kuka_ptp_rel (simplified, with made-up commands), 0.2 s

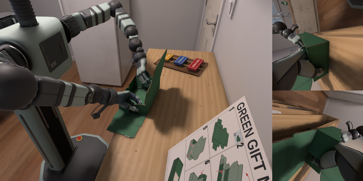R joints 112 36 39 130 -5 43 -148, 486 -69 907, 85 -9 -53, 1 99 -16, 0, tips 14 33 104, 17 43 106, 2 41 103, -12 37 102. L joints 107 57 56 118 16 2 -153, 511 130 914, 72 -9 -69, 21 97 9, 27, tips 13 -32 105, 17 -76 106, 3 -67 105, -10 -58 102. Torso joints 708. Base. Camera 611 -583 1399, -19 78 -60, 98 22 -4

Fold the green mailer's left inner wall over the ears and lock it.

L: PTP_REL {A1 0.15, A2 0.02, A3 0.01, A4 -0.06, A5 0.15, A6 -0.16, A7 0.00}
L: GRIP(5.1)
L: SET_thumb({thumb_x 2.2, thumb_y -20.0, thumb_z -9.9})
L: SET_index({index_x 0.0, index_y 13.4, index_z -0.5})
L: SET_middle({middle_x 0.4, middle_y 6.4, middle_z -1.8})
L: SET_ring({ring_x -0.3, ring_y -4.7, ring_z 0.1})
